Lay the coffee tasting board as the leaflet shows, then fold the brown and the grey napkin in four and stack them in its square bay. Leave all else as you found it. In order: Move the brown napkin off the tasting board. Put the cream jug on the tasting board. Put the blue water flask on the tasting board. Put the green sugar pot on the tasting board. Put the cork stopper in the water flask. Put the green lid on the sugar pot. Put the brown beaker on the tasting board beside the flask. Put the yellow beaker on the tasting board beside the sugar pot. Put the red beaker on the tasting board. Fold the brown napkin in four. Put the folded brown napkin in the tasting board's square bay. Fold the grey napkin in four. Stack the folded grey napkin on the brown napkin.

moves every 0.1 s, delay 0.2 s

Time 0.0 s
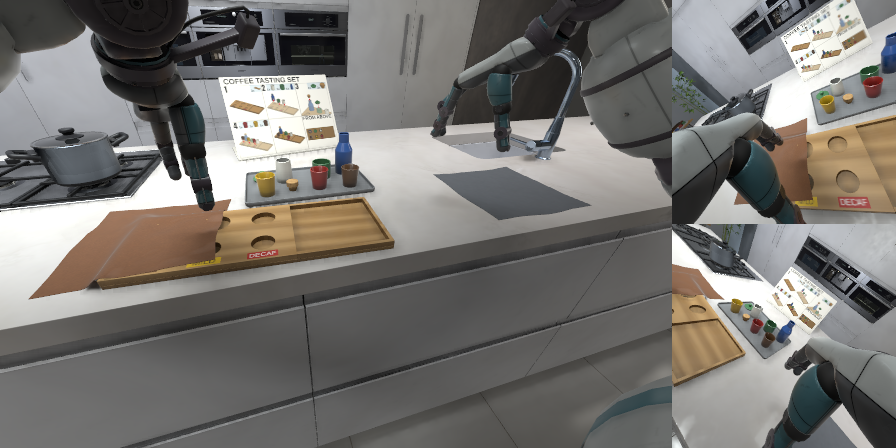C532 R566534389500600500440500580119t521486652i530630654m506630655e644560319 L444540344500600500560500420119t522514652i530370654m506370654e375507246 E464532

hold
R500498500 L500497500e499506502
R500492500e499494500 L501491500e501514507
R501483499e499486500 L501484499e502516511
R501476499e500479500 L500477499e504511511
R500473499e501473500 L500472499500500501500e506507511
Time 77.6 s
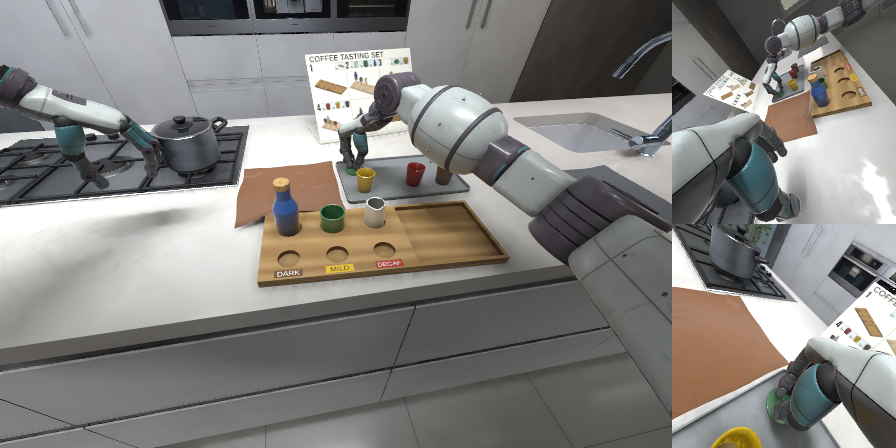C542 R510599432500600501434500575004t522541653i530562653m506569654e592565322 L392570366500600500419500442064t522484653i530399654m506400654e336555254 E500542

hold
hold
R500493500
R500480498
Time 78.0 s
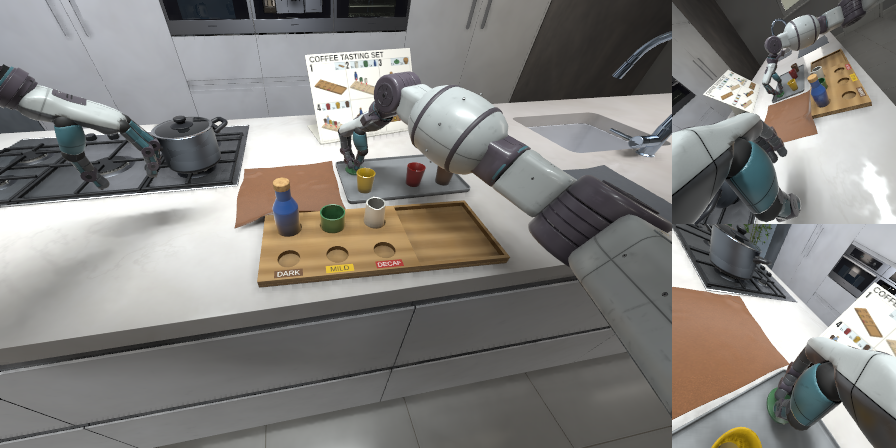C542 R511599432500600501434500575002t522542653i529560652m505570654e593565322 L392570366500600500419500442064t522484653i530399654m506400654e336555254 E500542

R497466490t501518494i500494497m502489495
R494457478t500514496i500497499m502490496e513482499
R491461464500499500500i500496499m502489495e520486495
R489473453500498500500t500517494i500495498m501488494e524494491
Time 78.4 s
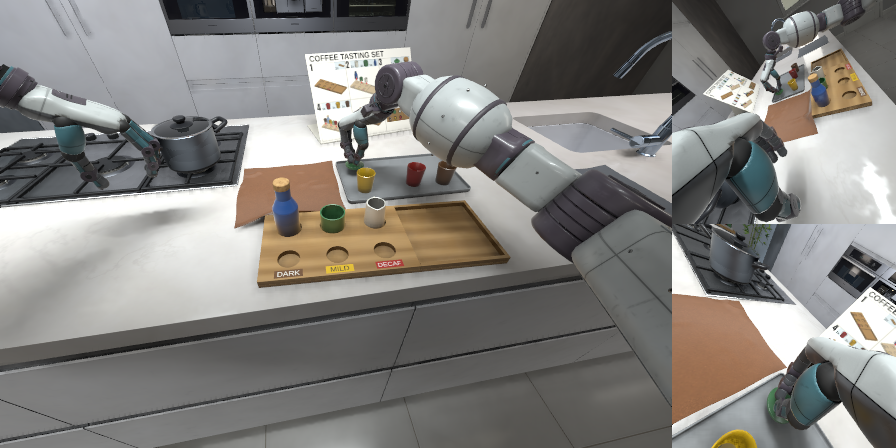C542 R510593430500600500434500575001t522544652i529560652m505570655e593562322 L392570366500600500419500442064t522484653i530399654m506400654e336555254 E500542

R487487446499498500500t500520493i500493497m501486493e525502488
R486493444499498500500e523504488
R485496443499497500500t500521493i499493497m501485493e520505489
R485495443e518504490
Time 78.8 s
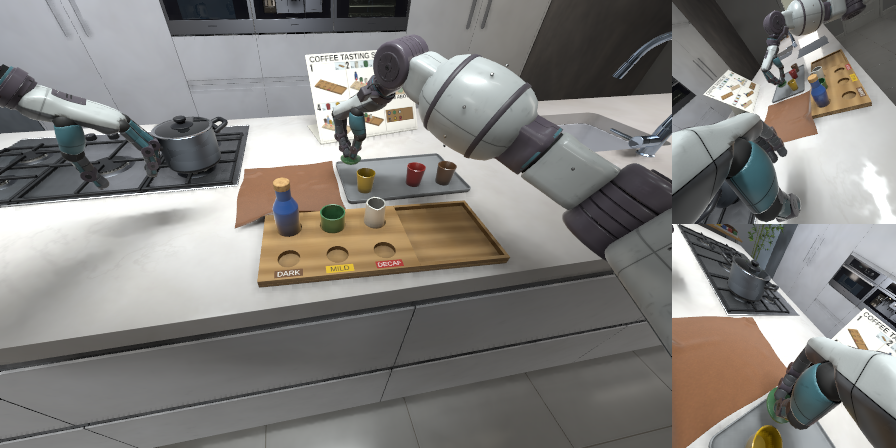C542 R505580410501600501433499574001t522544653i530559652m505571655e605560318 L392570366500600500419500442064t522484653i530399654m506400654e335555254 E500542

R485495443498498501500e516503491
R485495443498498501500e513502492
R486498444498497500500e512503492
R486501446e510504493
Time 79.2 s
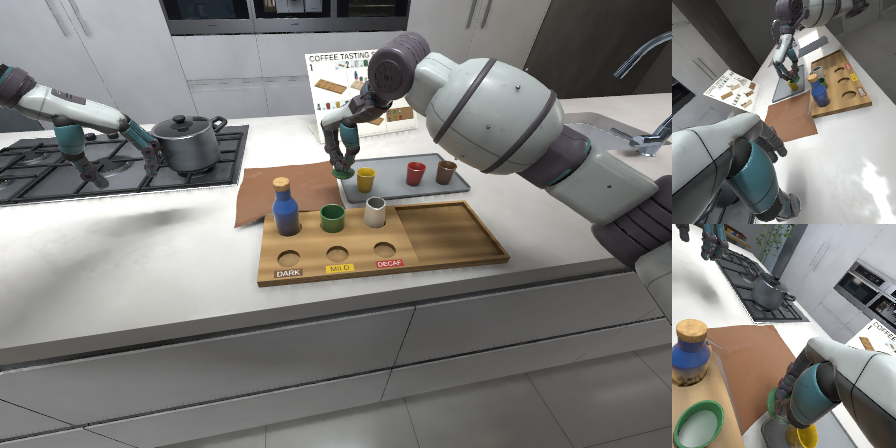C542 R500578390500600501431499572001t522544653i530559653m505571655e611561314 L392570366500600500419500442064t522484653i530399654m506400654e336555254 E500542

R488508457499498500500e507506494
R492514471
R496513485
hold
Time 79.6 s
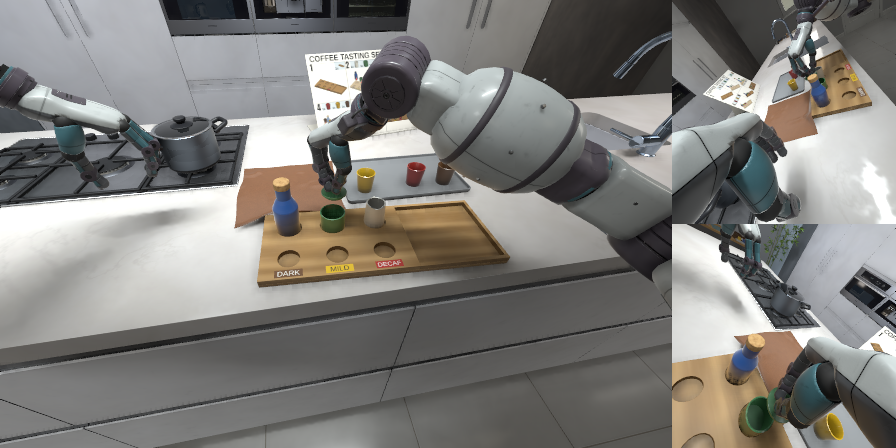C542 R495579369500600501429499570001t522544653i530559653m505571655e615563311 L392570366500600500419500442064t522484653i530399654m506400654e336555254 E500542

Rt499520493i500494498
Rt498513496i500498500m502486494
Rt501515495i500494497m501491496
R500502499m501491496
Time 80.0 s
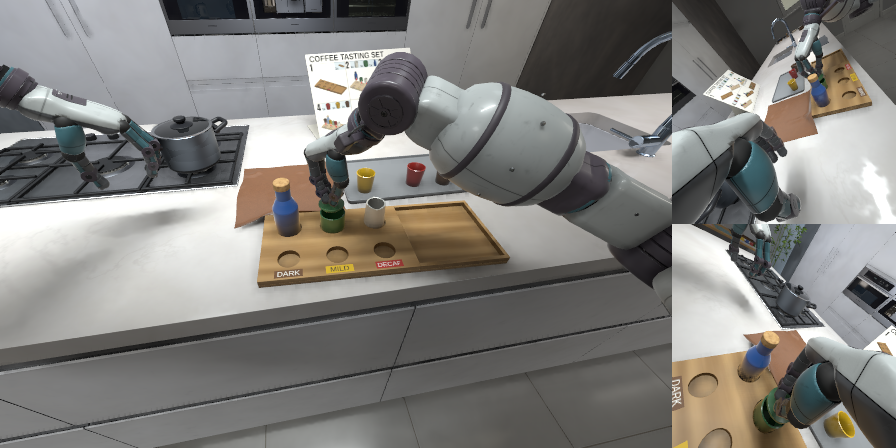C542 R494582365500600501429500570001t522544653i530559653m505571655e616564310 L392570366500600500419500442064t522484653i530399654m506400654e336555254 E500542

R500504499
R501506500
R501506500
R501506500
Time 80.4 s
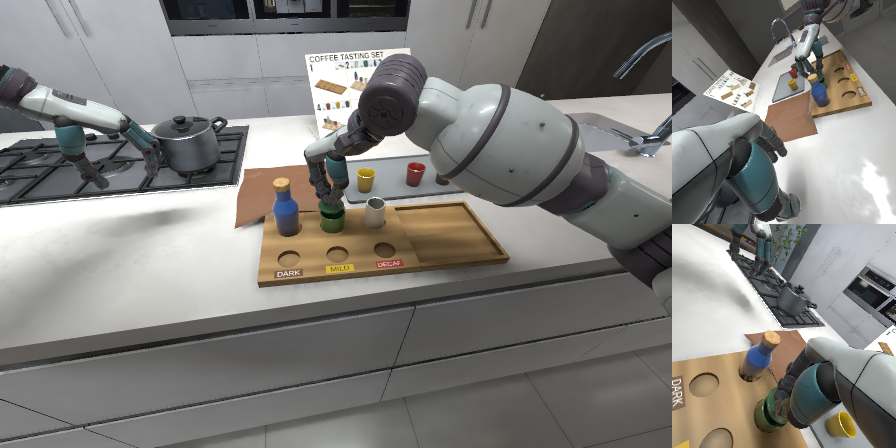C542 R494583365500600500429500570000t523544653i530558652m505571656e616565310 L392570366500600500419500442064t522484653i530399654m506400654e336555254 E500542

R501506500
R501505500t501517495i499494498m501490496
R500505500
R500504500t501518494i499493497m502489495
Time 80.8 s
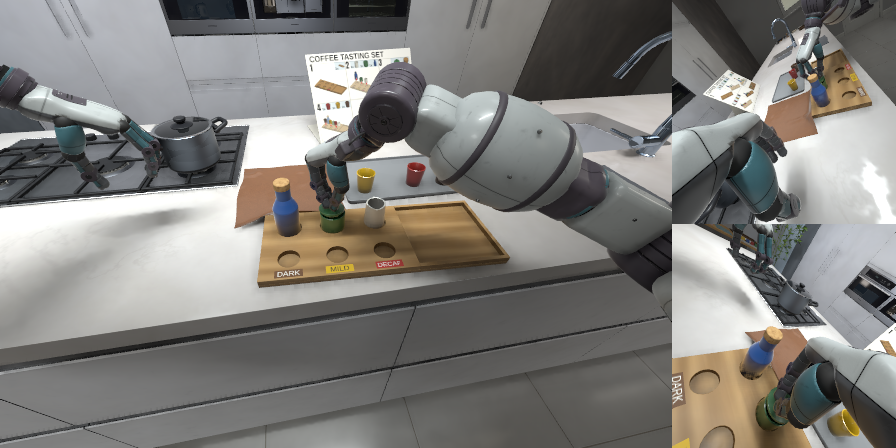C542 R495586365500600500429500570000t522544653i530558652m505571656e616566310 L392570366500600500419500442064t522484653i530399654m506400654e336555254 E500542

R500505500t501519493i499492497m502488495
R500505500
Rt502522492i499490496m501487495
Rt502523492
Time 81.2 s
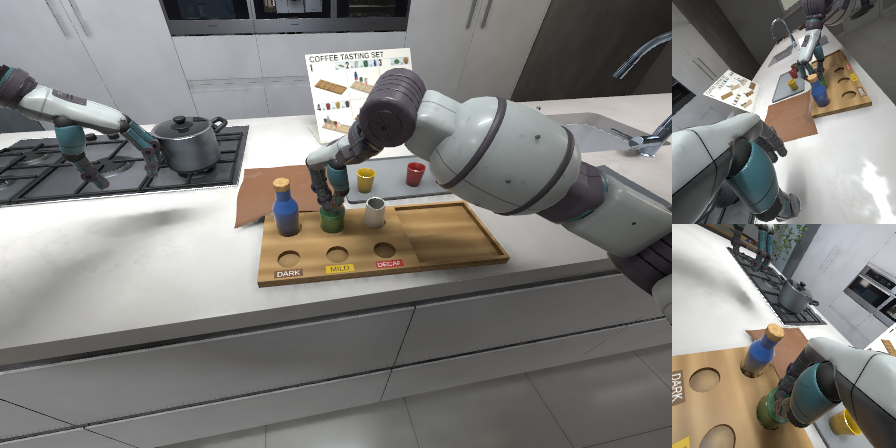C542 R495587365500600501429500570000t522544653i530558652m505571656e617567309 L392570366500600500419500442064t522484653i530399654m506400654e336555254 E500542

hold
Rm501487495
R500500500500500500500
hold
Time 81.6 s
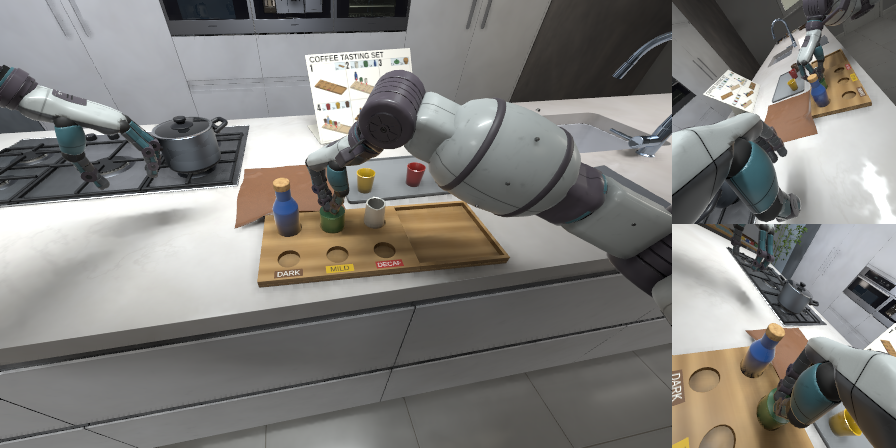C542 R495587365500600501429499570000t522543653i530556652m505571656e617568309 L392570366500600500419500442064t522484653i530399654m506400654e336555254 E500542

hold
hold
R500500500
hold
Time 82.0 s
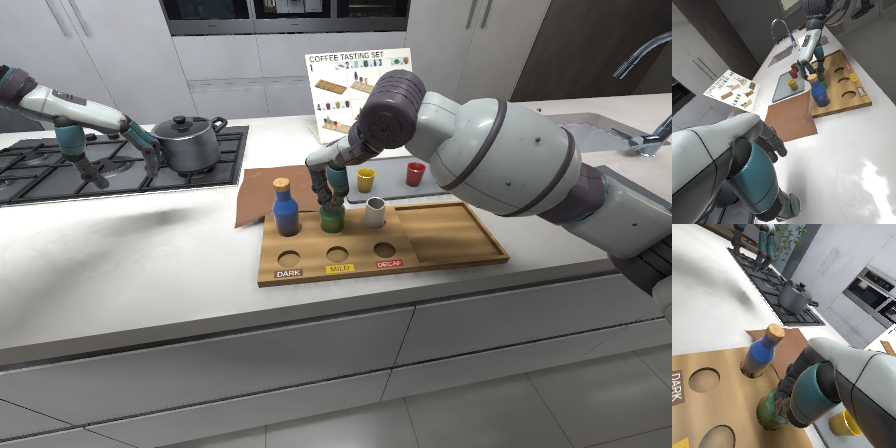C542 R495587365500600502429499570000t522543653i530557652m505570656e617567309 L392570366500600500419500442064t522484653i530399654m506400654e336555254 E500542

hold
Rt502522492i499492496
Rt501523491
Rt500511496i500497498m501493497
Rt499498500i501502500m500499500
Rt499497500i501503501m500501500
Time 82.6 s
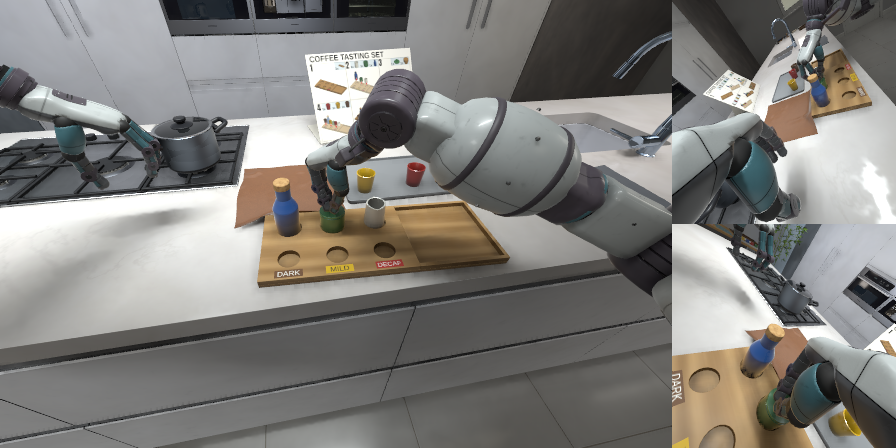C542 R495587365500600501429499570000t522543653i530557652m505570656e617567309 L392570366500600500419500442064t522484653i530399654m506400654e336555254 E500542

Rt499497500
Ri500502501m500501500
Rt500499500i500502500m500501500
Rt500496500i500506500m500505499
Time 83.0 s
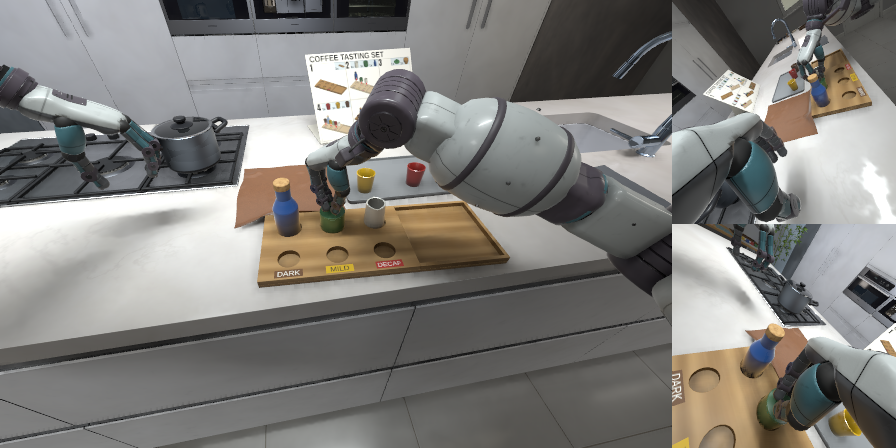C542 R495587365500600501429499570006t522540653i531560653m505572656e617567309 L392570366500600500419500442064t522484653i530399654m506400654e336555254 E500542

Rt500494500i500515501m501510499
Rt500491500i499518500m501510498
Rt500492500i499518501m501508499
Rt500496500i499511501m500503499
Rt500501500m500501500
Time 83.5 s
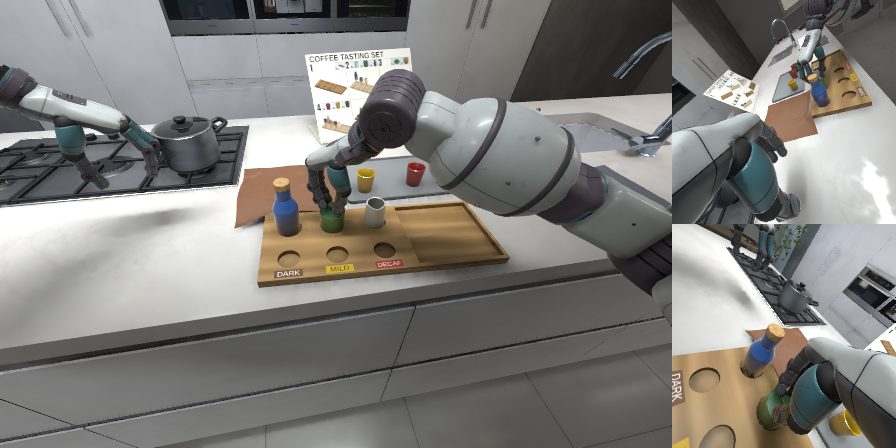C542 R495587365500600501429499570022t522534653i531572654m505581655e617567309 L392570366500600500419500442064t522484653i530399654m506400654e336555254 E500542

R501494501t500499500i500503501m500502500
R504484502499500500500t500496500i500506500m500505500
R513475508t500492500i500509500m500509500
R527473517499502500500t500489500i500511500m500510500
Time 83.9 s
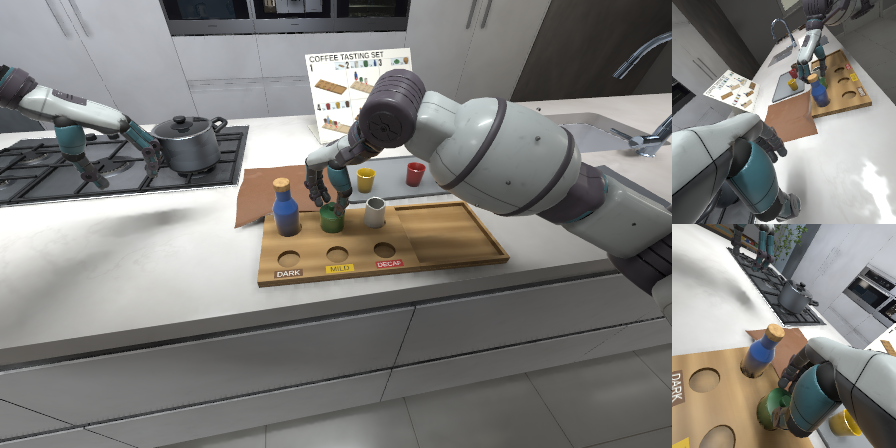C542 R495586365500600501429499570034t522530653i530584655m505585654e617566309 L392570366500600500419500442064t522484653i530399654m506400654e336555254 E500542

R540480525500504500500t500488500i500511500m500511500
R547490530500505500500i500508500m500508500
R550499532500505500500t500496500e522495484
R550502532500504500500e521495484
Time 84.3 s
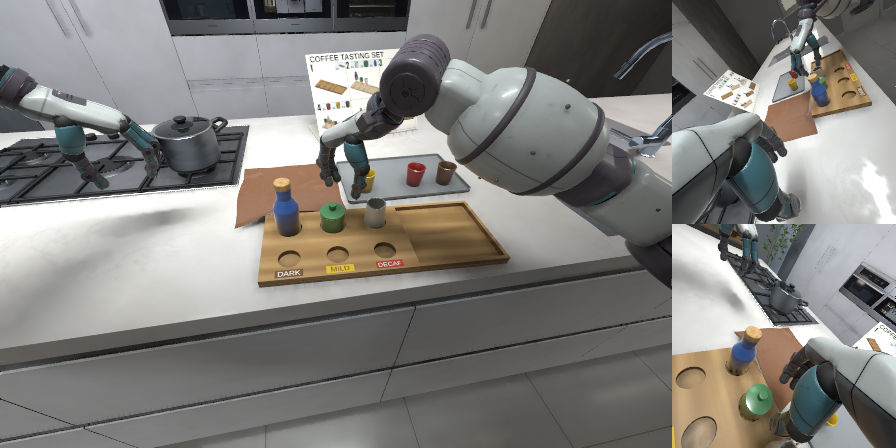C542 R504577371500600500430500572055t521520653i530595655m505595654e621562308 L392570366500600500419500442064t522484653i530399654m506400654e336555254 E500542

R550503531500504500500e519496485
R550504531500504500500
R551504532500505500500
R551504532500505500500
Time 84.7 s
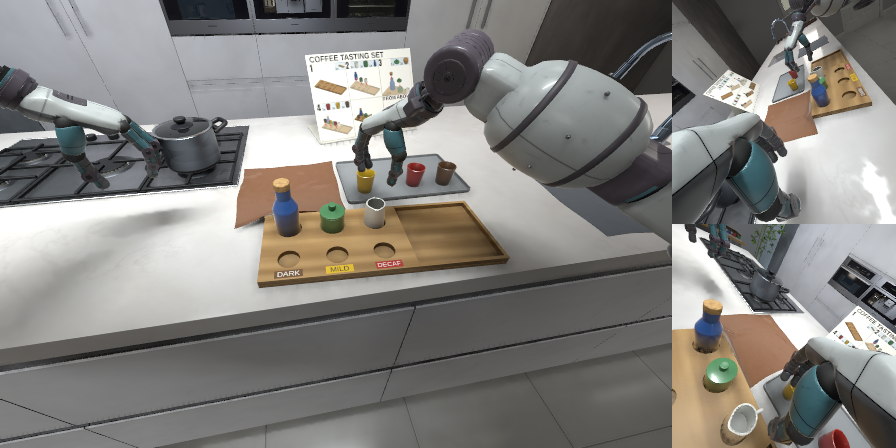C542 R524577384500600500435500576064t521516653i530599655m505600654e629561301 L392570366500600500419500442064t522484653i530399654m506400654e335555254 E500542

R550503531500505499500
R550503531500505499500e508495494
R549503532501504500500e506494496
R550504532501504500500
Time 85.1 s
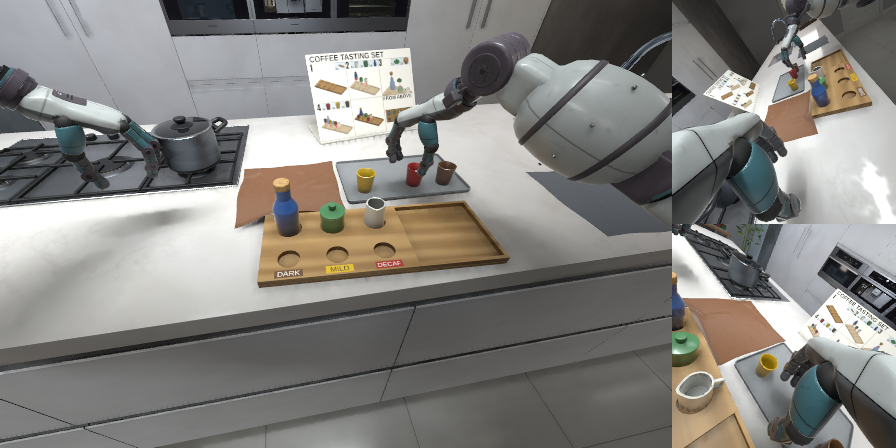C542 R545578397499600499440500580064t521516653i530600655m505600654e634561297 L392570366500600500419500442064t522484653i530399654m506400654e335555254 E500542

R550505531501504499500
R548508530500504499500
R539512525500504500500
R526516517
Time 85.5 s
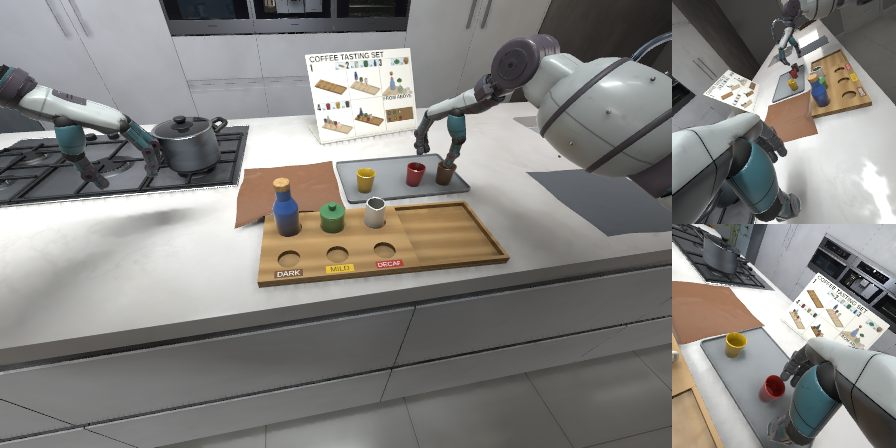C542 R565580410499600499444500583064t521516653i530600655m505600654e635559296 L392570366500600500419500442064t522484653i530399654m506400654e335555254 E500542

R514515508501502499500
R505508503
hold
hold
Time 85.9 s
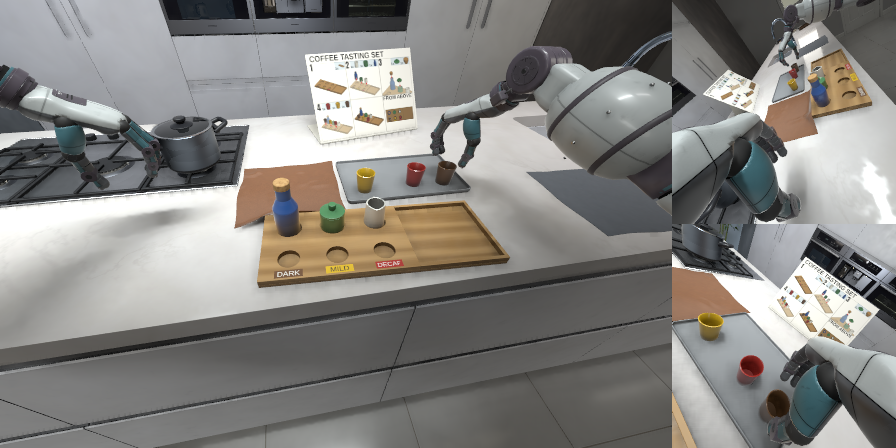C542 R577585418499600499448500585064t521516653i530600655m505600654e634561296 L392570366500600500419500442064t522484653i530399654m506400654e335555254 E500542

hold
hold
R499512500
R498522501
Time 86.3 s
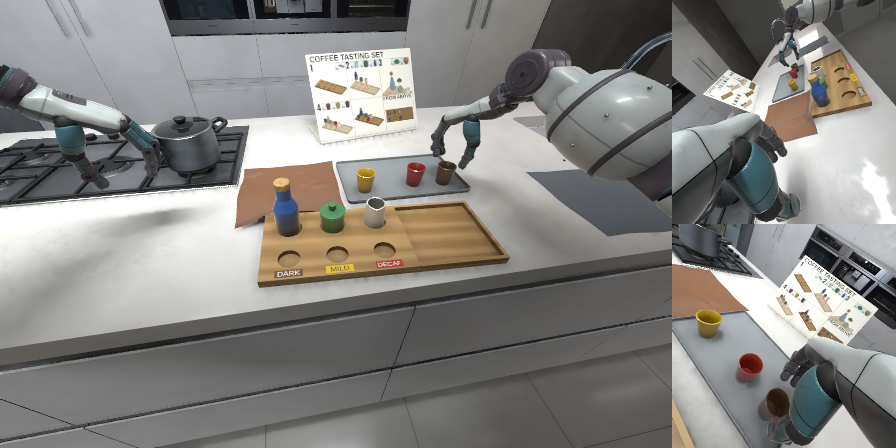C542 R577586418500600500448500586064t521516653i530600655m505600654e635561296 L392570366500600500419500442064t522484653i530399654m506400654e336555254 E500542

R498529501e500509498
R499525501e501507497
R500515500
R500505499
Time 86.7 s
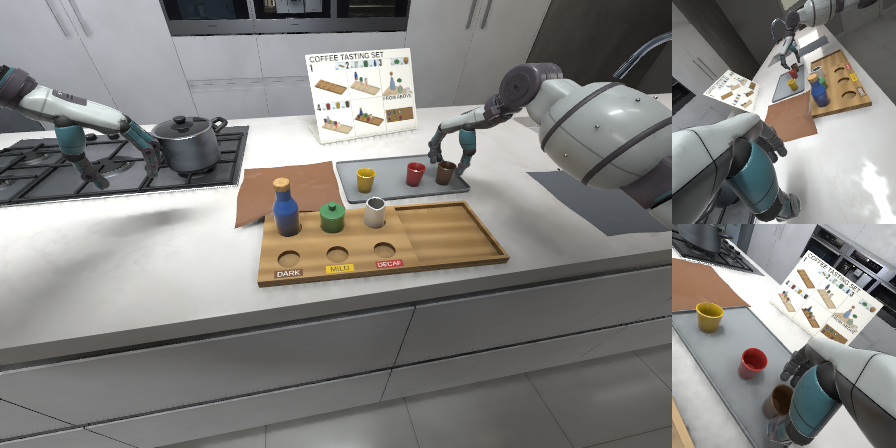C542 R577594418500600499448500586064t521516653i530600655m505600654e635564295 L392570366500600500419500442064t522484653i530399654m506400654e336555254 E500542

hold
Rt500503500i500498500m500498500
R500501500t500507500i500495500m500495500
hold
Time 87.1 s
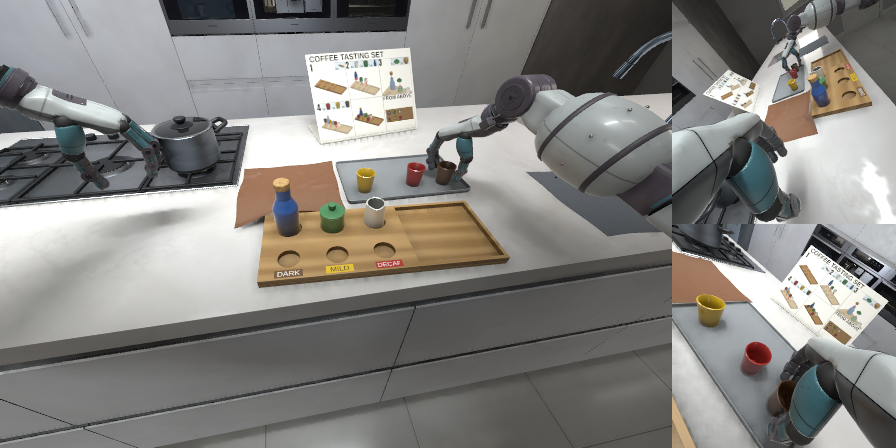C542 R577596418500600500448500586064t521516653i530600655m505600654e635565295 L392570366500600500419500442064t522484653i530399654m506400654e336555254 E500542

Ri500495500m500495500
Rt500504500i500495500m500495500
Ri500495500m500495500
Rt500503500i500495500m500495500
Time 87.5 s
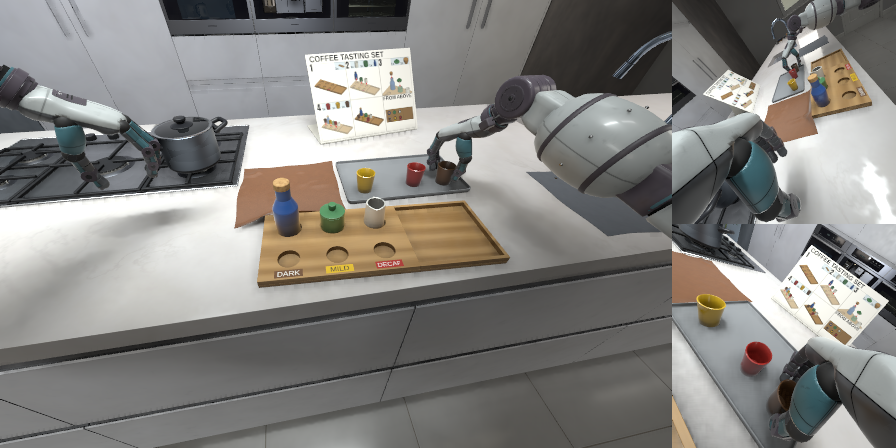C542 R577597418500600500448500586051t522522653i530594655m505594654e635565295 L392570366500600500419500442064t522484653i530399654m506400654e336555254 E500542

Rt500504500i500495500m500495500
Rt500504500i500495500m500495500
Rt499500500i500499500m501500500
Rt500508499i499495499m500498499
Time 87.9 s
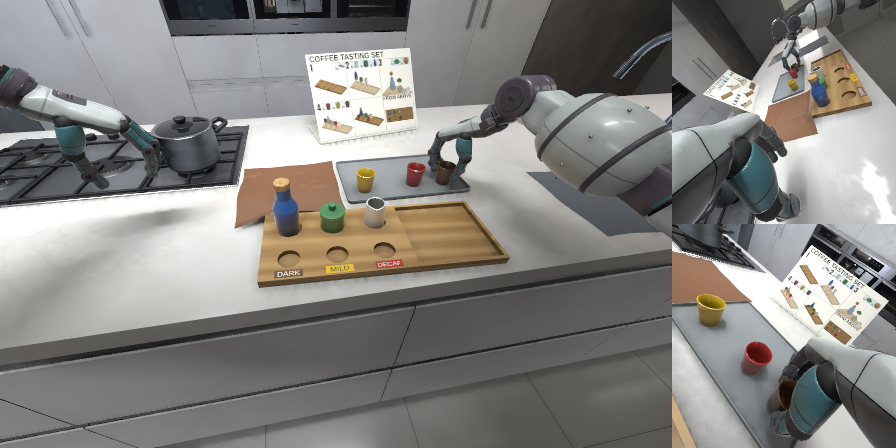C542 R577597418500600500448500586043t522525653i530589655m505589655e635565295 L392570366500600500419500442064t522484653i530399654m506400654e336555254 E500542

Rt501517496i499490497m500495498
Rt502524494i499486496m500492497
hold
Rt502522495i500485497m501491498
